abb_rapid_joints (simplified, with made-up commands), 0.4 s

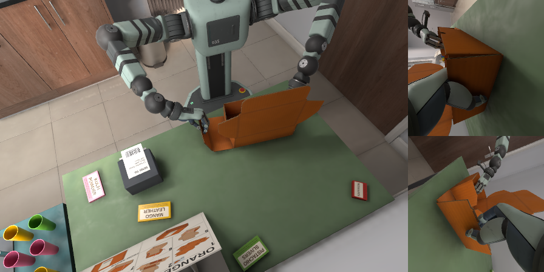R joints 137 53 32 99 3 -38 -110, 534 -200 62, 37 25 -90, 4 96 29, 0, tips 13 31 104, 19 41 105, 3 42 104, -11 41 103. L joints 131 38 39 107 11 -9 -118, 555 119 22, 58 3 -82, 1 100 4, 5, tips 12 -28 105, 17 -44 106, 4 -45 104, -11 -45 102. Torso joints 517. Base. Camera 1023 -252 821, -51 5 -86, 24 97 -9
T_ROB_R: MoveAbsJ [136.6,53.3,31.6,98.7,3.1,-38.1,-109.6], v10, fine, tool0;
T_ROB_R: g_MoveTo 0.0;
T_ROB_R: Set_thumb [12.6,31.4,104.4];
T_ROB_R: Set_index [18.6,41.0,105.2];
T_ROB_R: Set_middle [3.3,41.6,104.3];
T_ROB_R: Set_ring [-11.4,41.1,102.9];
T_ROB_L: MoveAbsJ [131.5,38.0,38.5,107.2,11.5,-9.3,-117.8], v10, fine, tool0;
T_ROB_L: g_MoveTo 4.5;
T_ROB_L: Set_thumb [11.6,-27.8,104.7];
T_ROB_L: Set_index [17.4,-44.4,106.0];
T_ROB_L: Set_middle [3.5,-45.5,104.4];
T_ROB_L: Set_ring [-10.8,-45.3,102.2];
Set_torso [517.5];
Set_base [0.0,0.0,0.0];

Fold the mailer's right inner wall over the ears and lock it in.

T_ROB_R: MoveAbsJ [143.7,38.3,30.4,98.9,13.3,-35.5,-106.5], v150, fine, tool0;
T_ROB_R: Set_thumb [16.0,59.6,90.3];
T_ROB_R: Set_index [15.6,28.0,98.1];
T_ROB_R: Set_middle [3.8,36.3,101.7];
T_ROB_R: Set_ring [-9.8,35.2,100.0];
T_ROB_L: MoveAbsJ [129.5,38.2,37.7,107.4,10.4,-7.4,-119.7], v30, fine, tool0;
T_ROB_L: g_MoveTo 0.0;
T_ROB_L: Set_thumb [14.0,-45.8,98.6];
T_ROB_L: Set_index [16.7,-34.3,102.0];
T_ROB_L: Set_middle [3.7,-43.3,103.5];
T_ROB_L: Set_ring [-10.0,-42.8,100.9];
Set_torso [516.5];
